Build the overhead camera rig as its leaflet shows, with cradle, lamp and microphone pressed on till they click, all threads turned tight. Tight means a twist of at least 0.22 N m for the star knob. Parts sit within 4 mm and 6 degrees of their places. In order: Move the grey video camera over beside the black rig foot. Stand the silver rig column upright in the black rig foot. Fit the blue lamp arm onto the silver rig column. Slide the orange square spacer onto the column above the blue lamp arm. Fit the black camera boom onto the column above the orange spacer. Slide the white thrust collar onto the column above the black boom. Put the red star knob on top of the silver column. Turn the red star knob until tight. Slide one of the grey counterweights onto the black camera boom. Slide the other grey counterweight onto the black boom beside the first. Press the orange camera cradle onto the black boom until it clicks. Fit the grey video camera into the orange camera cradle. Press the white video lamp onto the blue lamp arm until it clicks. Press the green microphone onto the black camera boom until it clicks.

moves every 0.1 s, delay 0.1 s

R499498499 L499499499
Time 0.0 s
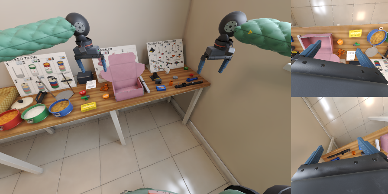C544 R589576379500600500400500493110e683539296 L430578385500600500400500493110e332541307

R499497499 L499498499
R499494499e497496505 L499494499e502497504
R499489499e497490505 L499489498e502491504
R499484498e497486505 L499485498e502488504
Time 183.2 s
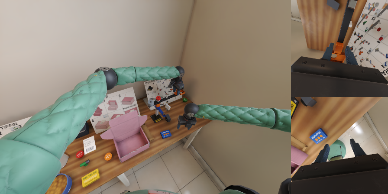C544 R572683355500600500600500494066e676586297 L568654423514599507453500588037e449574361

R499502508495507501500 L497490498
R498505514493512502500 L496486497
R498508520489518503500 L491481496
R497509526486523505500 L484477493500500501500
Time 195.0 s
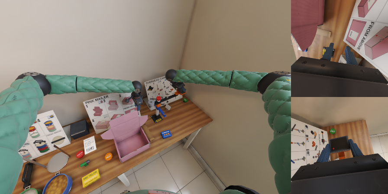C544 R580647429558578523548490413057e645569341 L485668393500600500453500588037e375572344

R500498501501500499500
R500499500503500498500
R499500499506500497500
R498500498508500496500
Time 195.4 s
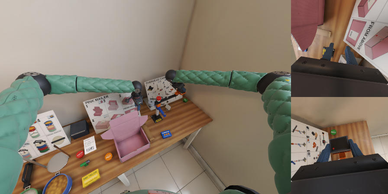C544 R581647430560576526548492412057e645569341 L485668393500600500453500588037e375572344

R498500497509500496500
R498501497507500497500
R498502497505500498500
R499502498
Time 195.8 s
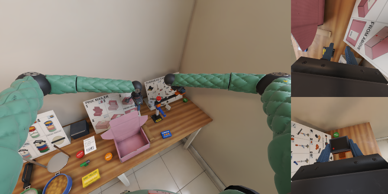C544 R580649429563570534547500412057e645571341 L485668393500600500453500588037e375572344

R499502498501500499500
R499500498
hold
hold
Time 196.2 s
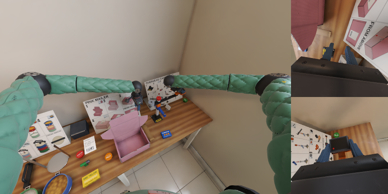C544 R580650429564569535547500412057e644572341 L485668393500600500453500588037e375572344

hold
R499498499500500500517
hold
hold
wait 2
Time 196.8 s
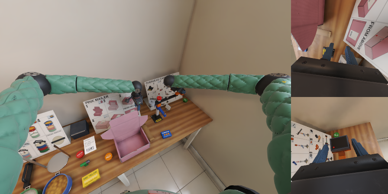C544 R580650429564569535547500412074e644572341 L485668393500600500453500588037e375572344

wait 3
R498497498 L499496498
R498495498 L498494498
R497491497 L493491497
R496488495499499501500 L488489494
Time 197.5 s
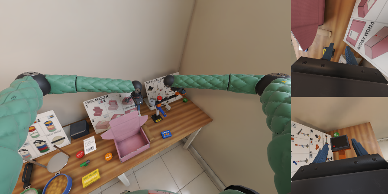C544 R580649429564569535547500412074e644571341 L485667393500600500453500588037e375572344

R495486491497497502500e500494501 L478488490501500499500
R496485487495493503500e507490496 L468490486
R498487481492488506500 L458494482501499499500
R501491474488483510500 L451497479501499499503
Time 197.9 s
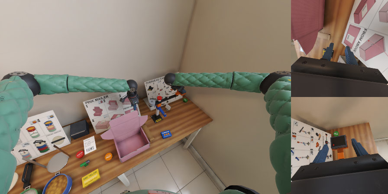C544 R579645425560572535552498415074e647568339 L476663389501600501453500588037e366569338

R506497468485478513500 L446501476500499498500e458499466
R509502465483474514500 L445503476500499498500e457498462
R510506464482471515500 L443505475501499499500e458498459
R509508466484469515462 L444506473501499499500
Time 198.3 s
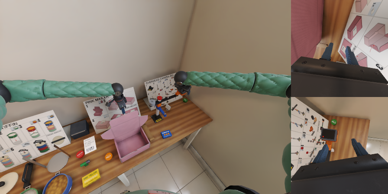C544 R581643413535587534577493436074e663564325 L454663380503600502451500587040e346567323

R507512472489468513500 L447506470
R504515479494468511500 L453507466500500498500
R502521487501466509500e515504476 L458509460501499498500e470501454
R500523494507465508500 L463510455501499499500e473499455
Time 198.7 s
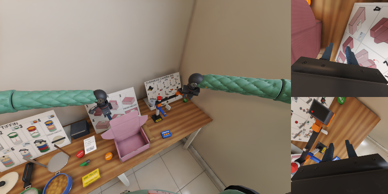C544 R584648402504596527598502479036e676564308 L432666368505600503451500587040e328567302

R498526497510465508500 L469510451501500499500e476500455
R498528500512465508500 L472511448500499498500e478501453
R498527501513466507500 L475511449500499498500
R498523501513470507500e501506497 L478509454
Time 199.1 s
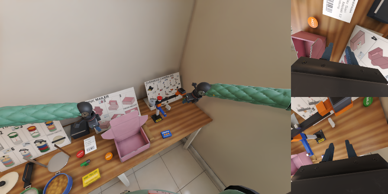C544 R584660401476591534594512533036e682566299 L417671347508600505449500586040e316566279

R498522500511473506500e498504503 L480509458501500499500
R498519500510476505500 L481507464501499499500
R498517500509479505500 L483507467
R497517501508481506500 L484508465500500499500
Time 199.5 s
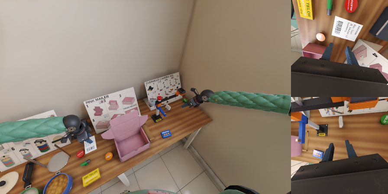C543 R583670402454582534571511570036e682568297 L408675330510599507448499586040e310566260

R495520502508482507500 L482511462
R493522504508485508500 L481515462501499499500
R490524510506495510500 L483521466
R485525516503505513500 L486527471
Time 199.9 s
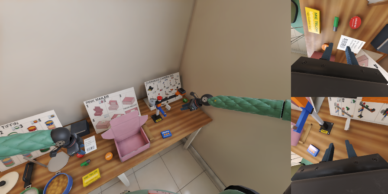C543 R581679403438573529549508587036e681577298 L401681314511599507448499585040e307564243

R480527523499516515500 L491531479500500499500
R478526527496523515500 L495530489
R479523526495524514500 L498525495
R482519522496522512500 L500519498e503508518
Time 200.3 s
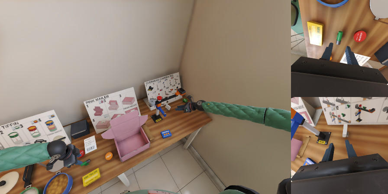C543 R573690413431560542563520575036e674593303 L396694305512599508448500585040e307566240

R485514517497516509500 L501511499e502504516
R489509511498511505500 L500504499
R493503506499506503500 L501500499
R497500503 L501499498
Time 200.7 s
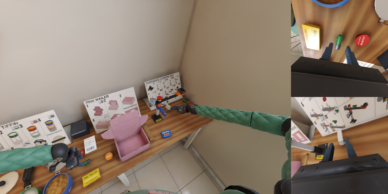C544 R566698421436553555576533556036e668601306 L396699305512599508448500585040e308568244

hold
R500499500
hold
hold
hold
